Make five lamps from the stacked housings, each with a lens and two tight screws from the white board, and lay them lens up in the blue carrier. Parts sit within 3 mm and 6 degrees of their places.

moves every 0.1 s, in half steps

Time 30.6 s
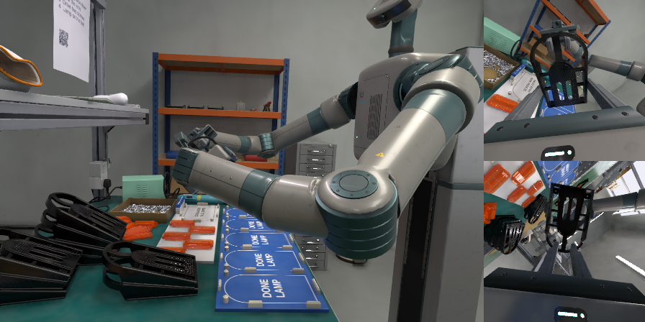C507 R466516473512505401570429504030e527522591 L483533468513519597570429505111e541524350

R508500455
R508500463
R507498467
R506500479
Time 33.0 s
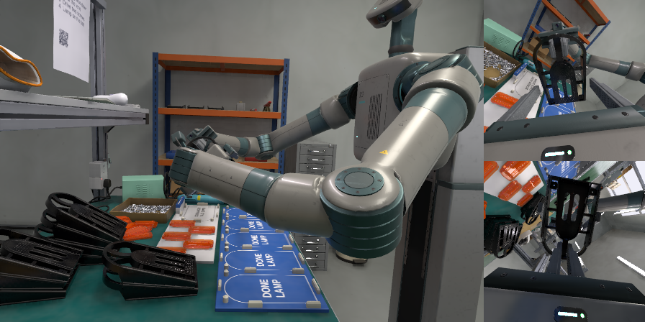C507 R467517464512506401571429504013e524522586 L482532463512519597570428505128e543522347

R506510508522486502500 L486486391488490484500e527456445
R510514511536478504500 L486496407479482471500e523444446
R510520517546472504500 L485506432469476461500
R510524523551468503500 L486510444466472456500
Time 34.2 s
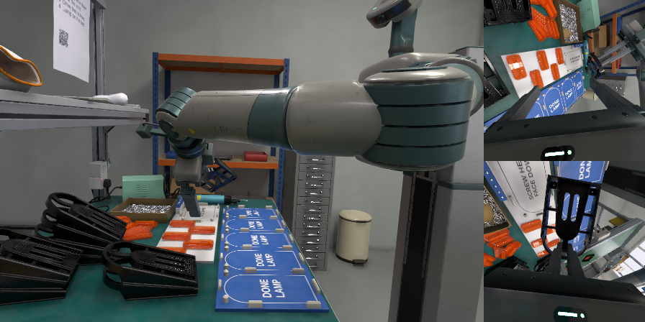C507 R470535475539577450585449488013e504486570 L474537427500567574497426567128e546490330

R496564530546474537500e484466460 L486532420444474479500
R494566529543474539500 L484536413439478488500
R492566529543474541500 L481540408436484499500
R490564528541472540500 L480542406434490507500e475454516
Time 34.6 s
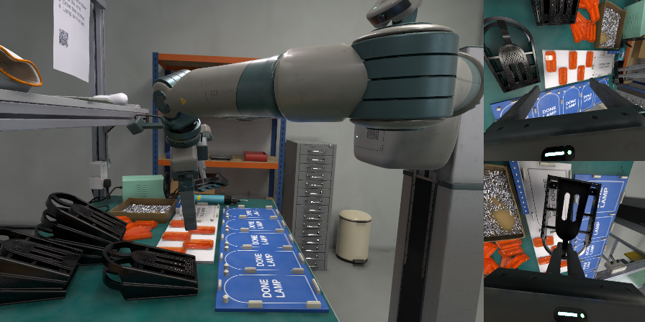C507 R469546480526594479596472492013e501481564 L471544412499588547480454587128e542481332

R491564527541474540500 L480542406434494513500
R491564527539474540500 L479538407436498516500
R492562521532478534500 L483530419443498513500
R496560515523486523500 L486520436455500513500
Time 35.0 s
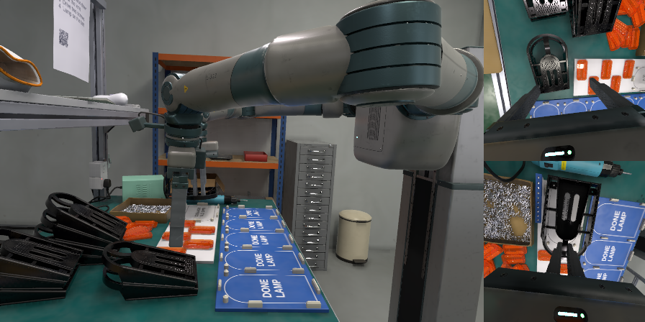C507 R467558484504600504600496503013e500479558 L468551396490599511480487597128e539475334

R500548508 L490512460469500508500
R501528504505498503500 L495510480
R501510502 L500506494
hold
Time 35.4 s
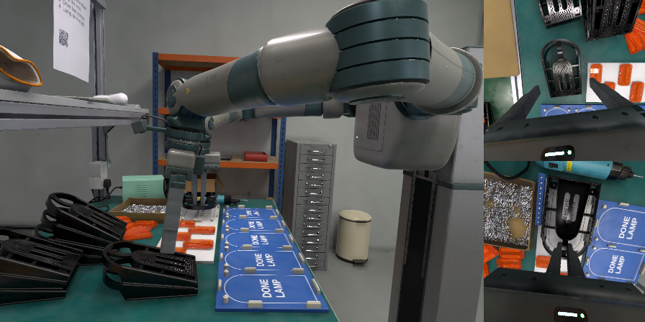C507 R466565485499600510600500506013e499481556 L466553391487599498480500598128e537475335

hold
hold
L501498502
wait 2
R501512502 L500518500500502500500
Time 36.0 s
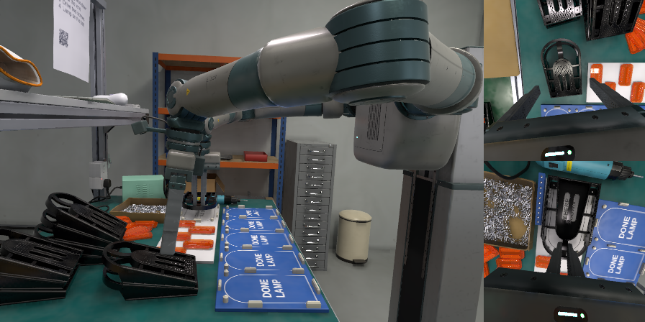C507 R466565485500600510600500506013e499481556 L466554391487599498480500598128e537475335

R501526502498502501500 L498538499499504502500
R501538502 L496556499
R499540504 L494558500e491526510
R501536502 L496554501e488526513
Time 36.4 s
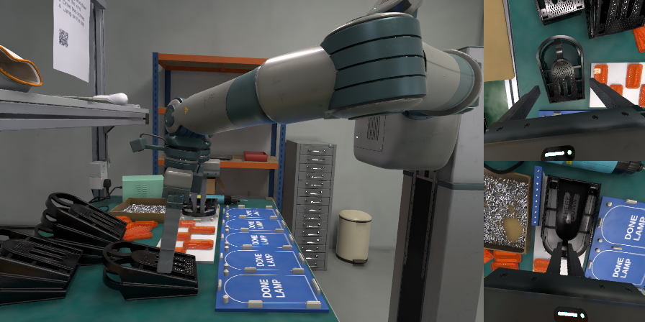C507 R466571485499600509600500505013e500485556 L465563390486599498482500598128e537479336

R501528502 L496548501e488522513
R501516502 L498530501
hold
hold
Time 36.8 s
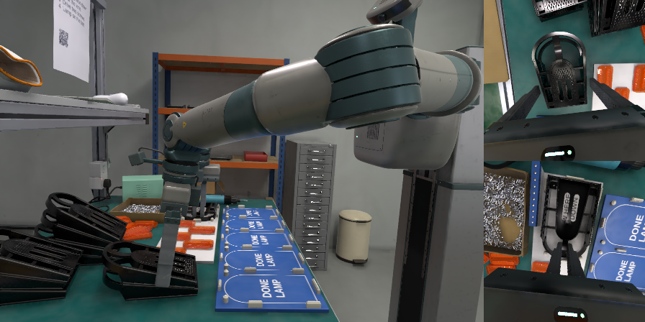C507 R466574485499600508600501505013e500487556 L464568390486599498482500598128e536481337

L502498501
hold
R504500501500500500518 L502498501500500500472
hold
hold
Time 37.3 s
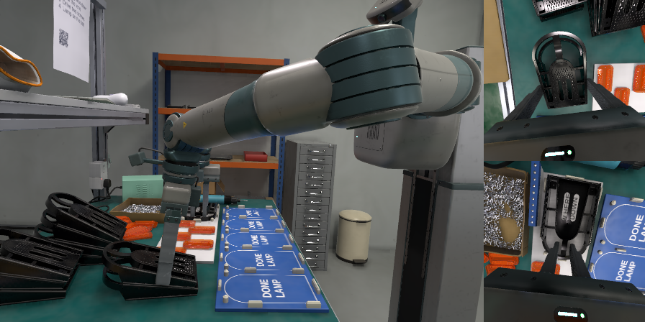C507 R466574485499600508600500505031e500487556 L464568390486599498482500598111e536481337

hold
R501494502 L501494502
R499474502 L506476502
R501450502 L509450505
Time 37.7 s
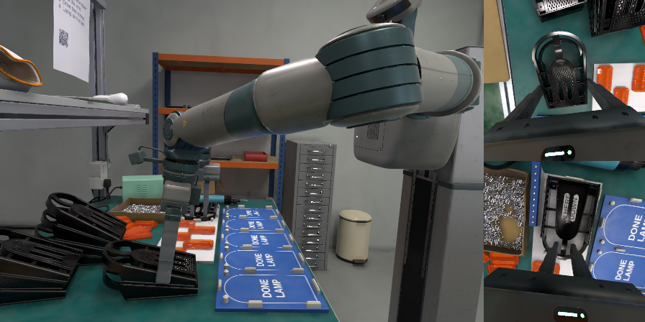C507 R466572485499600508600500505031e500486556 L464567390486599498482500598111e536481337

R502418501495504495500 L513420514504506501500
R506400500489508489500 L516406531512514503500
R507404496475516477500 L518416555524526504500
R510420494466522466500 L520440578536536506500e522494481
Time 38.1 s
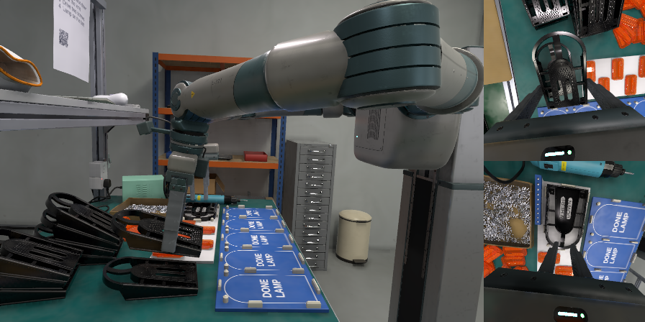C507 R467557485508600499600492500031e500480560 L467553396485598508492491599111e539476334

R510436492459526460500 L519458592544542508500
R510440492456528457500 L518464596547546509500
R510440492456528457500 L520466596549546511500
R509438490455528459500 L523466599549546511500
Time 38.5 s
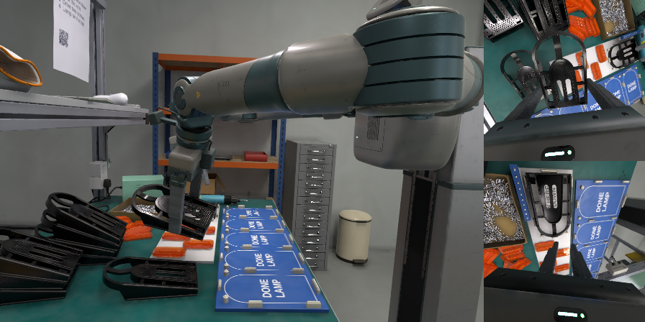C507 R468546483530591471593466489031e503483568 L470547412486591538520465591111e543479331

R507438489453528460500 L522466601550544514500
R505438491450528462500 L524466604550542514500
R502438492449530468500 L523468606552538514500e500554508
R500438492446530471500 L525468608555534517500e499562512
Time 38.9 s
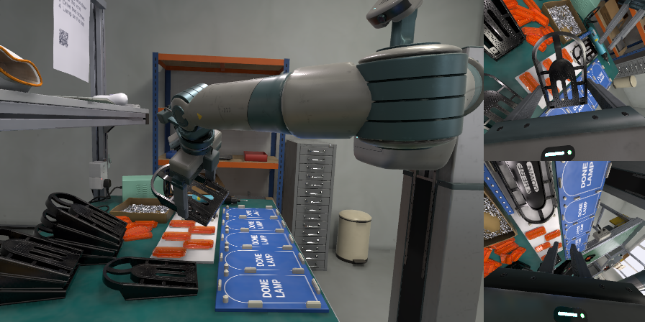C507 R469536481540570441581443487031e506491575 L474541430493575566544443569111e545487331

R498440493444532477500 L525470608557530518500e500574516
R498442493443532481500 L525470608559526520500e503588521
R495442495442534486500 L525472608561520521500e504604530
R493444496442534491500 L525474608563516519500e504614540
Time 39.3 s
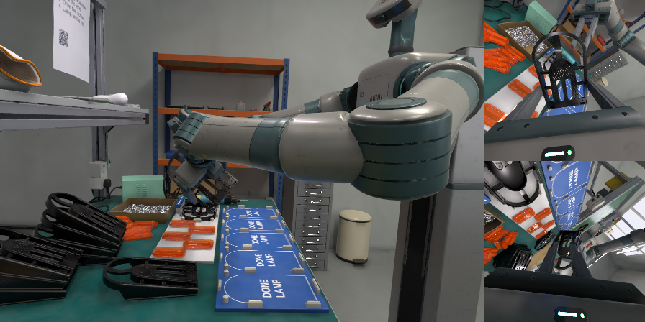C507 R468526480532542415573432494031e514501586 L478537449498547588560430538111e545500334

R490444497441534495500 L526476604561514519500
R490448497445534496500 L523478599559512518500
R494456500453528498500e552566529 L520482580550510515500
R496468501466522497500 L515486560538506512500
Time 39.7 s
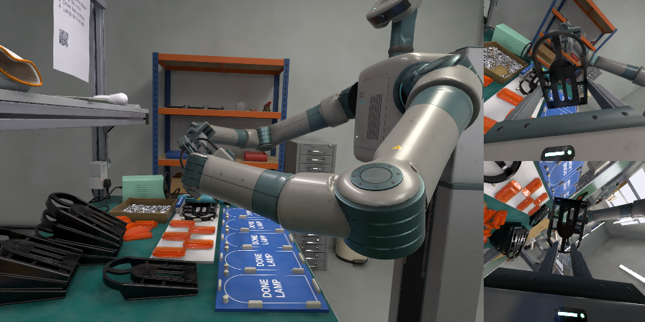C507 R466517480515513402571429502031e525514594 L482533465502515599569428509111e546520343

R498480499478512498500 L510490534
L506494516510500503500
R502496499496502501500 L503496503504500501500
hold
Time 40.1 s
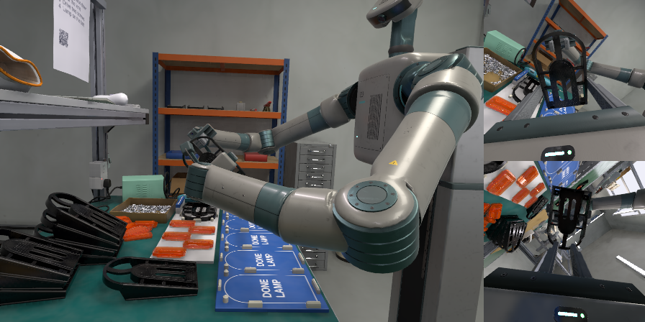C507 R465516480511506401571429504031e528518595 L483532468503508600570429504111e547527347

hold
R504498485
R507500467500498500500
R509500451
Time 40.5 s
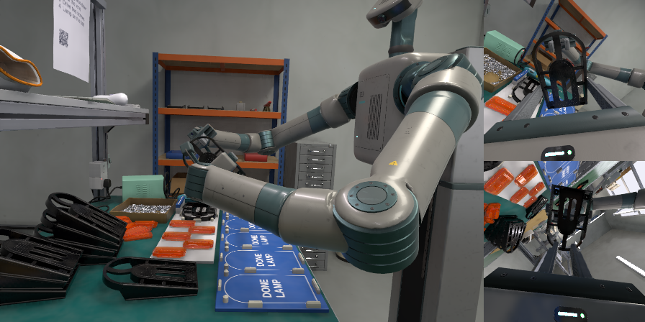C507 R466516477512506401571429504031e527518594 L483532468503508600570429504111e547527347

R508500446502498501500
R509500451
R508500455
R508502461
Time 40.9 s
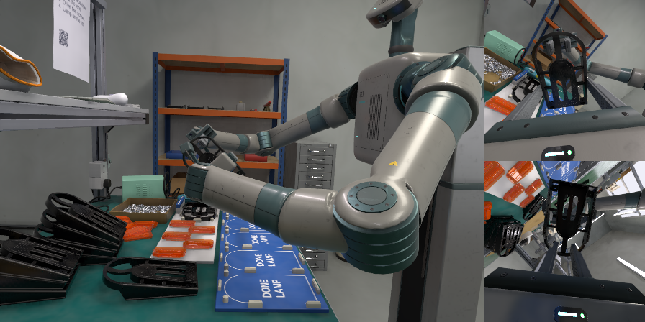C507 R467516468512507401571429504031e524519589 L483533468503508600570429504111e547527347

R507500467
R506500479
R503498488
hold
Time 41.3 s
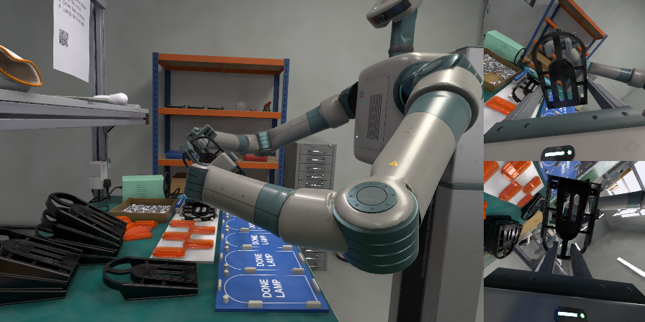C507 R467517464512507401571429504031e523519587 L483533468503508600570429504111e547527347

hold
hold
R502498501500500500469
hold
hold
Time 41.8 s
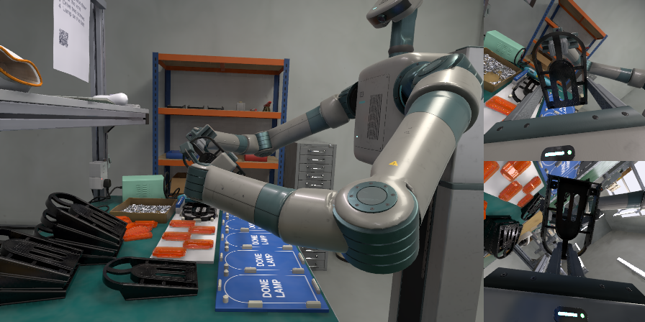C507 R467517464512507401571429504013e523519587 L483532468503508600570429504111e547527347

hold
R504498501
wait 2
L502498501500500500517
hold
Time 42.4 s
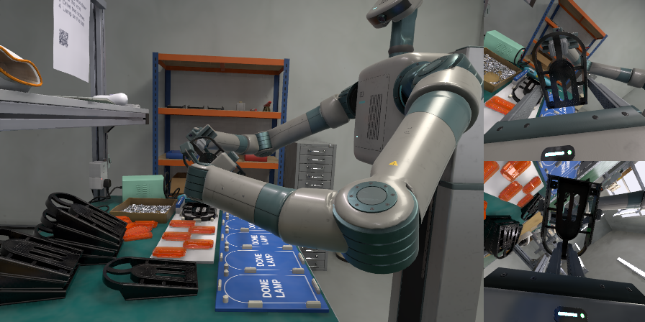C507 R467517464512507401571429504013e523519587 L483532468503508600570429504128e547527347

R502498501
hold
L503496488
L503496468
R505502503505500497500 L500494432496500499500e519480468
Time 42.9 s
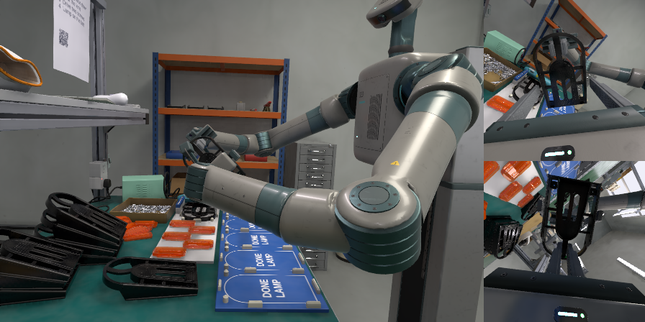C507 R467517464512507401571429504013e523519587 L483532466503508600570429504128e548527346

R511510511514500495500 L497494396493496494500e531464448
R521522522529500493500 L492498384483492487500e532442436
R530534535544500489500 L488510397469486475500e521422437
R537544545557502487500 L485516419459482466500
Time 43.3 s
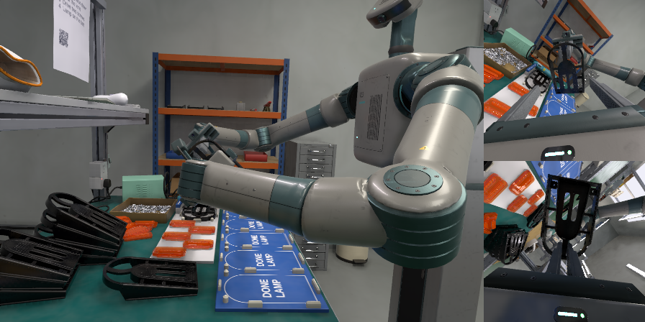C507 R470520467513520403568427494013e523512592 L481533448500517599565425513128e553518335

R541550555564502484500 L483522431453478460500
R542552559567504483500 L483524433451478460500
R542554561567508483500 L483526431450478462500
R540554560567512483500 L484528429448476463500
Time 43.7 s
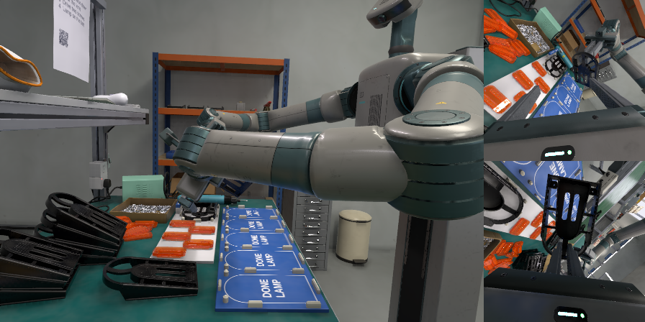C507 R477530476514554417560428464013e521494599 L478537436495545589542420543128e552502329

R538556560566516485500e482404499 L484530427447474465500
R538556560564522486500 L483530425446472469500e473426501
R536558559563526488500 L482534421445472473500e472428505
R536558557561530488500 L481538416442472478500e468436512
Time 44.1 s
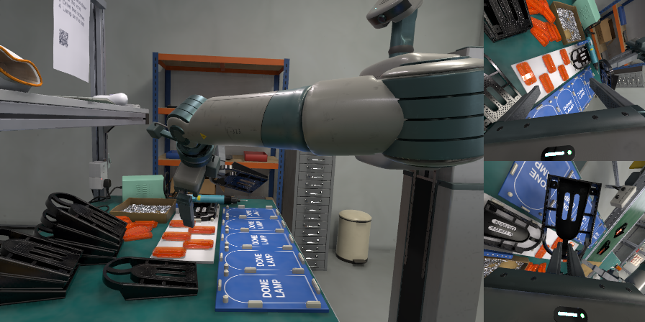C507 R483540486512580441547444432013e519478599 L475543423493571570518432571128e549489327

R532558556559534489500 L482542412440472484500e467446516
R532556556558536491500 L481544410439472490500
R532556556558538493500 L479546409437470495500
R533554554558538493500 L481544410438472498500
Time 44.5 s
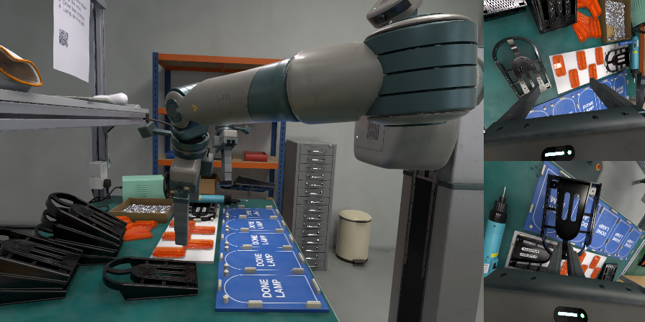C507 R489551496508595470527469409013e514469594 L471551408490592539499461592128e545480330

R533554554555538494500 L480542412438472500500
R529556547547532494500 L484532421446476500500
R520558532534522497500 L488524437456482501500
R514548518519512497500 L493516459471488500500
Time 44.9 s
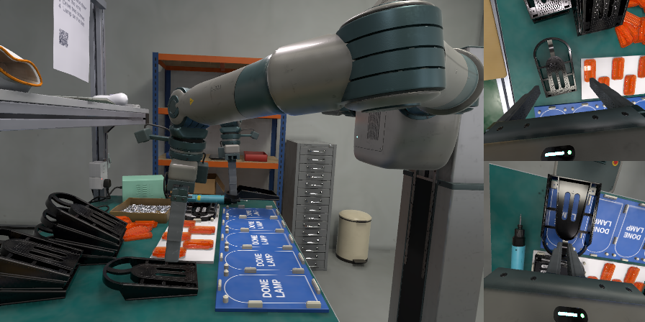C507 R494561504508600497508497400013e509467584 L468557393487599506485493599128e539477334

R508528508 L497512481483494502500
hold
L502502501
hold
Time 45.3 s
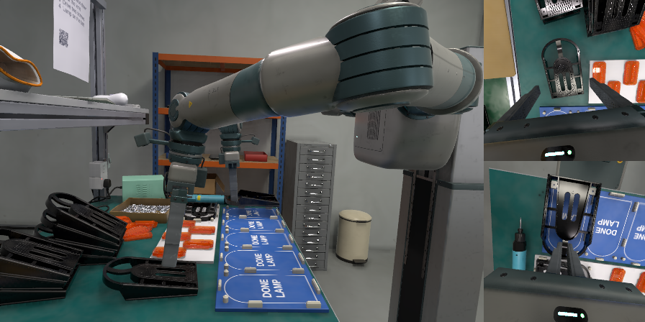C507 R494564505509600501506500400013e508469582 L467559391487599498482500598128e538477335

hold
R499514502 L499514502500498500500
R499528502 L498528501498498499500e486506513
R501540502 L496542501498496499500e483514516
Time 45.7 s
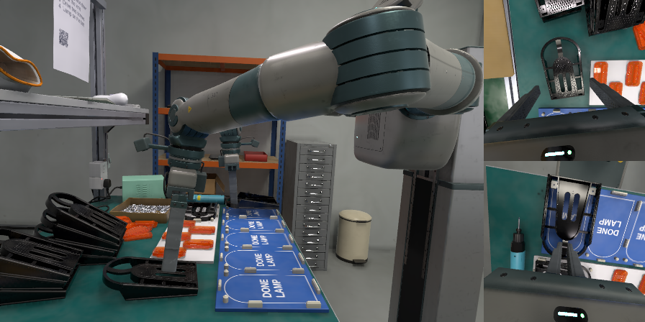C507 R494568505509600501506500400013e508470582 L467562391487599497481500598128e537478336

R501542502 L494546500
R501538502 L496546501
R502530501 L496544501
R502518501 L496540499
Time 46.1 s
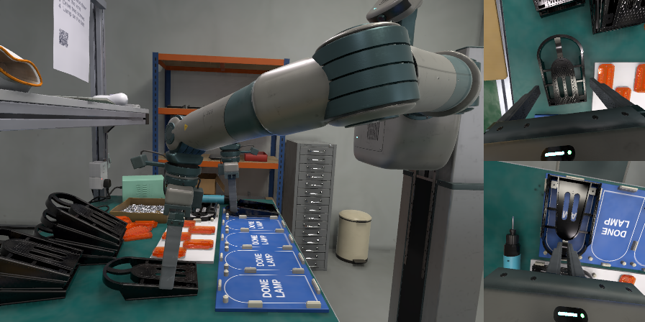C507 R494574505509600501506500400013e508475582 L465571391487599497480501598128e536481337

L498536499
L500522500
hold
hold
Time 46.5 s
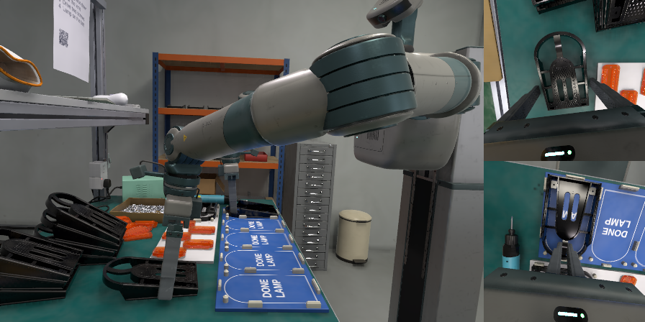C507 R494574505509600501506500400013e508475581 L465575390487599497480501598128e535484338

hold
R502500501500500500518 L502498501498500499472
hold
hold
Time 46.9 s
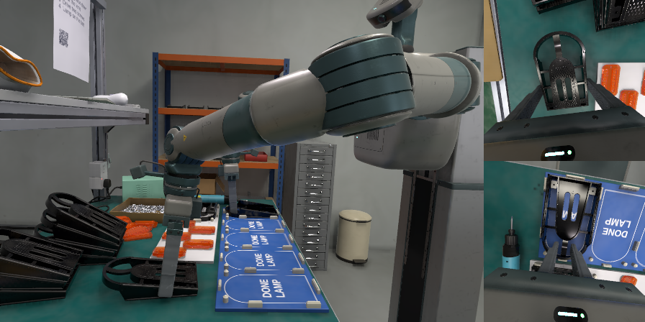C507 R494575505509600501506500400030e507476581 L465575390487599496480501598111e535484339

hold
R502496501 L502494501
R502476501 L504476501
R502450501498500499500 L507450506502500501500
R497418497492502498500e508454517 L512420518508506502500e501484496
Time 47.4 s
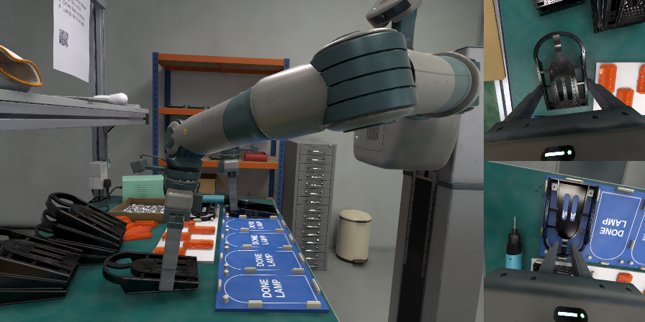C507 R494570505509600500506500400031e508474582 L466570391487599497480501598111e535482338

R492398490485504496500 L518402532514512504500e518458480
R483398477469508492500 L520412557527524507500
R474408466452512487500 L520432580539536510500
R463418459440514486500 L518454594544544512500
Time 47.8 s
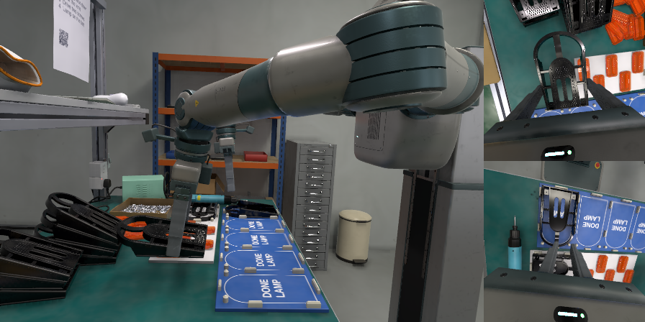C507 R491553501514597480500480402031e512467589 L469556401484598515496484599111e540477333

R458420457435514487500 L519460600548546513500
R458422458434510491500 L519460600550546514500
R458424457435506497500 L520458601552544516500
R457428459434500507500 L522458601553542518500e517538492
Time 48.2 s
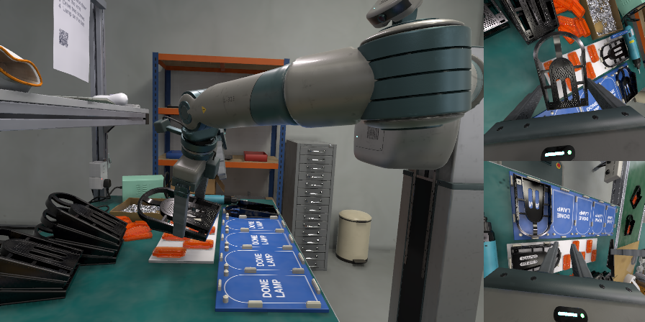C507 R483540493516581444494444417031e519475600 L472550418485587547525458587111e545482330

R457434461435496518500 L524458604553538518500
R459442466439490527500 L523460606555534519500
R464450472443486534500 L523460608559532520500
R467458475448484540500 L523464608560528522500
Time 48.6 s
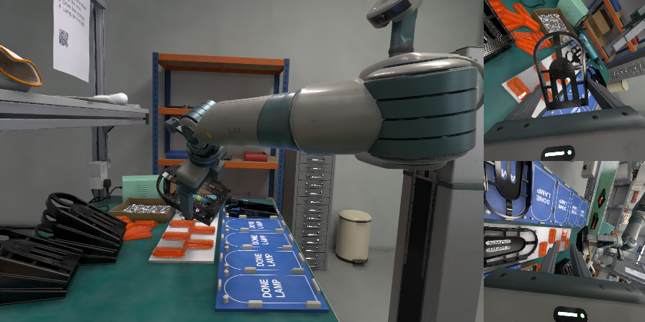C507 R476530487509559420510419442031e525486606 L476543437489565575547437562111e547490330

R471462478453484545500 L521464605562522523500
R475464477454482548500 L522466603564516523500
R475466479454482548500 L522468601564514523500e514622539
R477466479454482548500 L523470599564512523500
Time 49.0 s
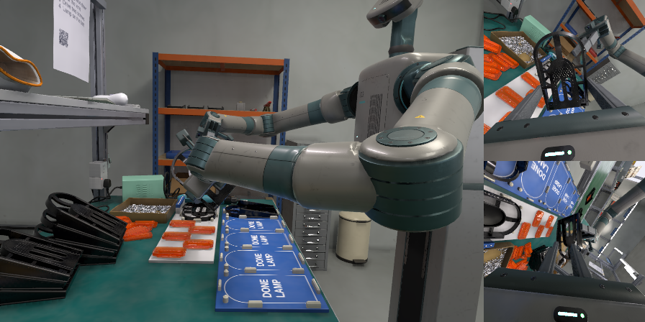C507 R471524484506537407538413468031e528499606 L480537454492532594562427530111e549508334

R477466479455482546500 L522470595560510522500
R478464482456482546500 L518474577551506518500
R482466483457484544500 L514480556538504512500
R485470486465486538500 L511488530523502508500
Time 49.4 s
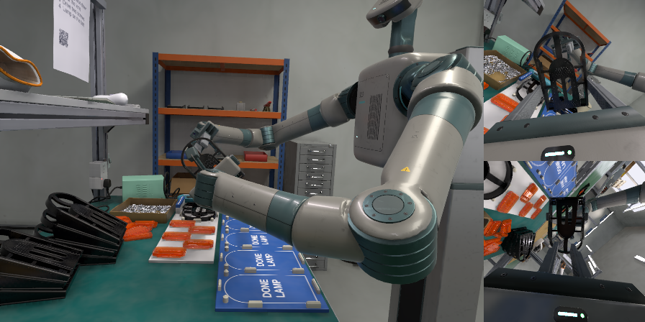C507 R467519481508517402561421491031e529513599 L482534466494506600569428508111e551529344

R490478489472490528500 L507494514512502503500
R496486493483494516500
hold
hold
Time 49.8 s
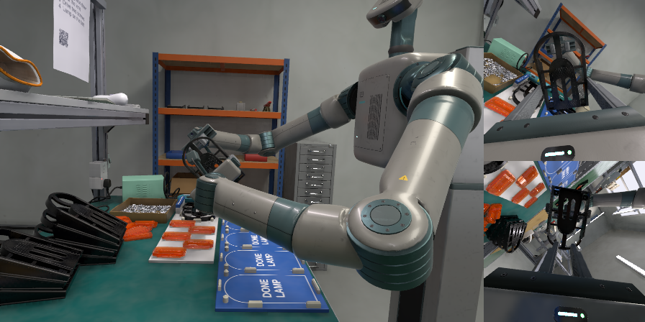C507 R465516479511506401570429504031e528520594 L483533468495500600570429504111e552533347

hold
R504500485
R504500468502502501500
R506500454502504501500
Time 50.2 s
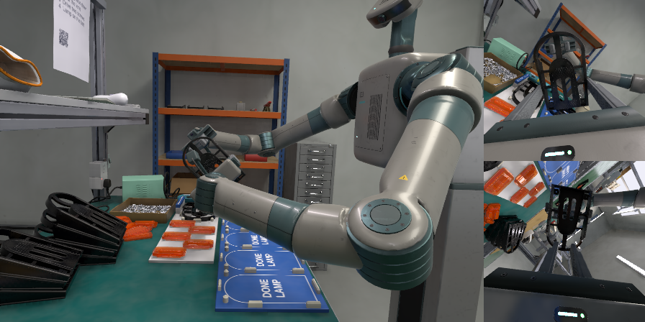C507 R466516476511506401570429504031e528520593 L483533468495500600570429504111e552533347

R507500450
R509502453
R508502456
R506500462
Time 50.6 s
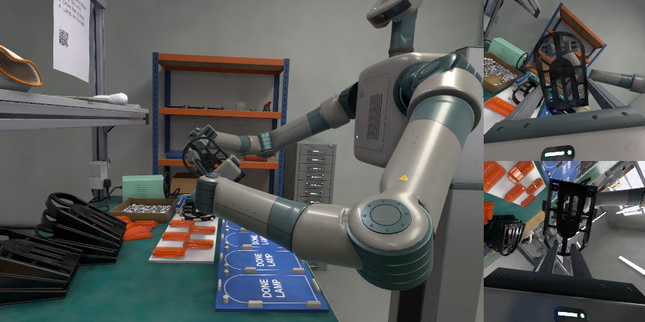C507 R466517468510506401570429502031e526521590 L483533468495500600570429504111e552533347

R504500468e488498484
hold
R503498490
L502496501
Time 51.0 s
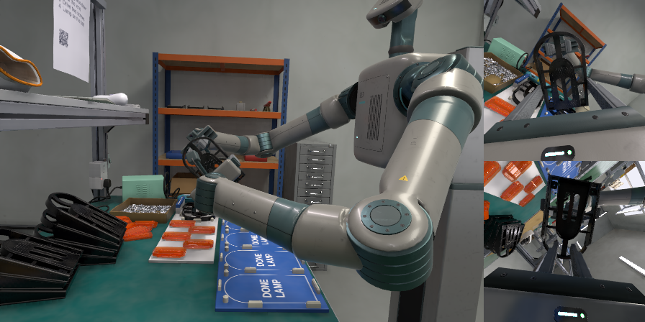C507 R467517465510506401570429502031e524521588 L483533468495500600570429504111e552533347

hold
hold
R502498501500500500469
hold
hold
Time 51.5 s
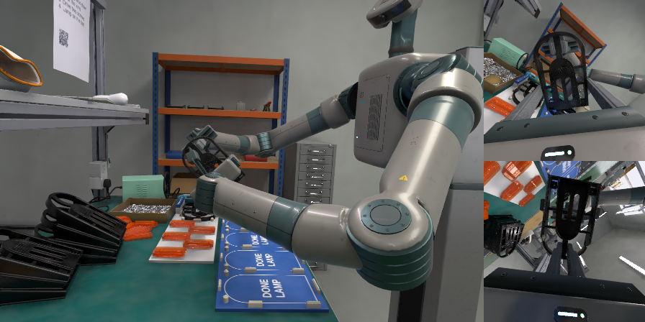C507 R467517465510506401570429502013e524521588 L483533468495500600570429504111e552533347

hold
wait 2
L504498501499500502517
hold
hold
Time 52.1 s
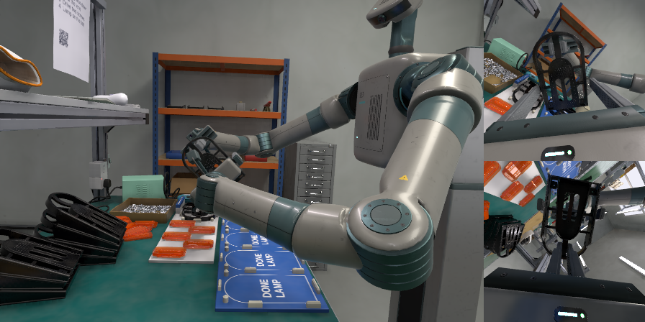C507 R467517465510506401570429502013e524521588 L483533468495501600571429504128e552532347

hold
L501498488
L503498466
R506502502504500499500 L499498434496498499500e527496476
R512510501514502495500 L494500399490498497500e536480458
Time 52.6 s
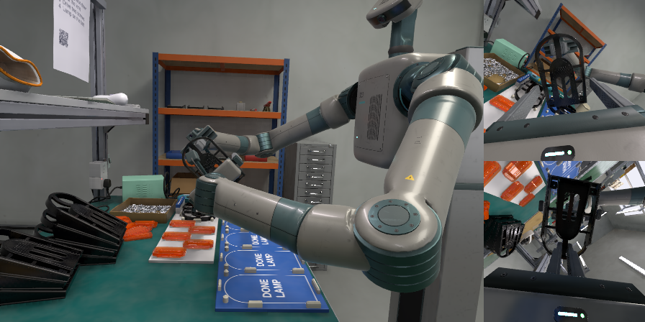C507 R467517465510507401570429502013e524520588 L483533463495501600571429504128e554532344

R522520502529500493500 L477502394479494494500e515448450
R534534503545500487500 L450504416461490490500
R540542507558500485500 L428504443448484486500
R542550511564500484500 L416504457438482483500
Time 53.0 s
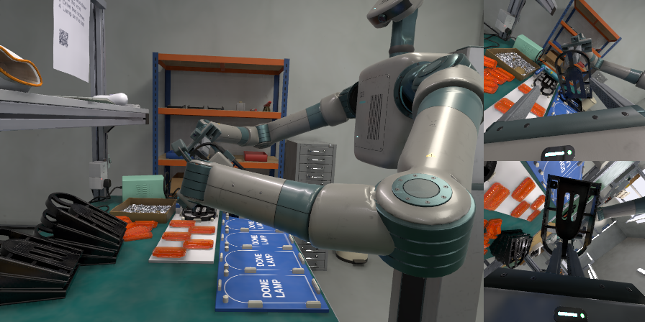C507 R472523465511528405565426485013e521508593 L475534448490520597566428522128e554520336

R543552516567502483500 L416506459436480483500
R545552516567506483500 L416506457438478483500
R545554516567512483500 L415508454438474483500
R543554516564516484500 L415508454440468484500e428396530
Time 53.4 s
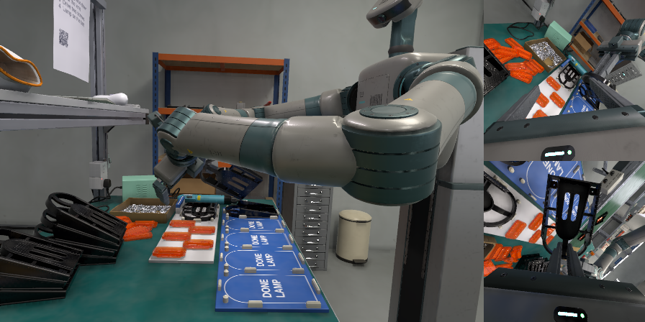C507 R479532467513561422557431455013e515489592 L460536441483555582554436555128e542500336

R541556517564520484500 L415510454442464484500e429402539
R540558519562524486500 L417512455445460487500e431410548
R538558519561530488500 L419514455447458488500
R537556518559534489500 L421514456451454491500
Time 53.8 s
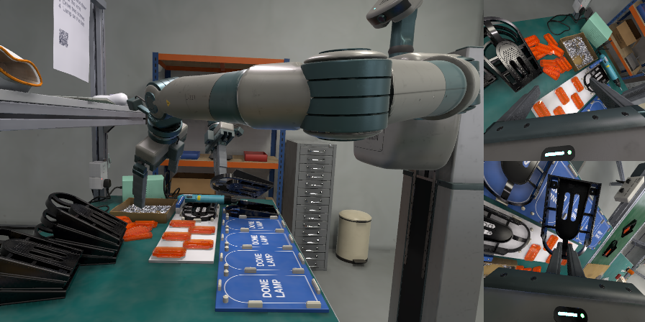C507 R486543470511585448543449425013e509473584 L446538433474580554533455583128e530484343

R536556520558536491500 L423516454453450491500
R536556520558536491500 L425516455455448492500
R536556520558538493500 L428516458455448492500
R537554518556538492500 L432514459456450492500
